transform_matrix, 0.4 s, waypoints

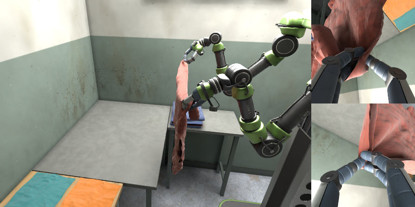R 615 -332 1434, 58 34 -74, -66 72 -19, 0, tips 0 -4 144, 12 5 146, -12 7 146. L 604 230 1383, 52 -37 -77, 74 64 20, 0, tips 0 7 146, 12 -6 147, -12 -6 147. Base. Camera 638 955 1760, 12 -88 -46, -99 -14 2
right matrix: -0.470 -0.661 0.585 0.615 -0.602 0.725 0.336 -0.332 -0.646 -0.194 -0.738 1.434; gripper: 0.000; thumb: 0.000 -0.004 0.144; index: 0.012 0.005 0.146; middle: -0.012 0.007 0.146
left matrix: -0.423 0.742 0.520 0.604 0.675 0.641 -0.365 0.230 -0.605 0.197 -0.772 1.383; gripper: 0.000; thumb: 0.000 0.007 0.146; index: 0.012 -0.006 0.147; middle: -0.012 -0.006 0.147
base: 0.000 0.000 0.000

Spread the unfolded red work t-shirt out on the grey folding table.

right matrix: -0.498 -0.660 0.563 0.617 -0.613 0.727 0.309 -0.335 -0.613 -0.191 -0.767 1.408; thumb: 0.000 0.024 0.125; index: 0.012 -0.020 0.132; middle: -0.012 -0.017 0.133
left matrix: -0.331 0.815 0.476 0.608 0.776 0.522 -0.354 0.232 -0.537 0.252 -0.805 1.399; thumb: 0.000 -0.025 0.124; index: 0.012 0.020 0.132; middle: -0.012 0.020 0.132
